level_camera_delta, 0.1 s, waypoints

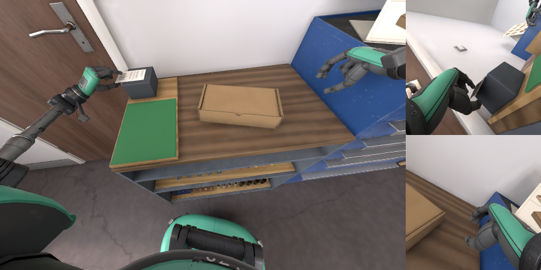R 358 266 361, -15 94 31, -3 -32 95, 38, tips 15 20 124, 24 73 125, 6 73 125, -10 40 66, -22 39 59. L -366 315 512, 60 37 71, -47 88 -6, 18, tips 15 -23 124, 15 -70 125, 6 -43 75, -10 -41 66, -21 -39 60. Base. Head 12 42. Camera 1178, -4 83 56, 100 5 0

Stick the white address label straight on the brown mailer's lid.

R500500500499501500499t500501500i500500500m499499500r500500500l500500500 L504500500500499500495t500494500i500504500m500500500r500500500l501500500 B500500500 E497501
